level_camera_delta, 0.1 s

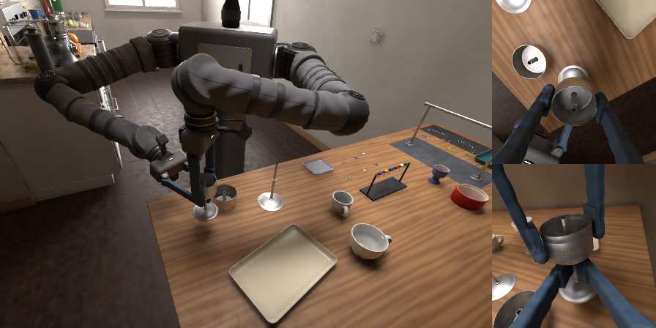R -82 445 461, 74 26 -62, -64 0 -77, 5. L -79 395 458, 0 100 0, -26 0 -97, 58. Camera 553, 3 58 81, 100 -6 0

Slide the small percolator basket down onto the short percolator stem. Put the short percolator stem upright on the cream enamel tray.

R500500500500500500495 L500503500500500500493
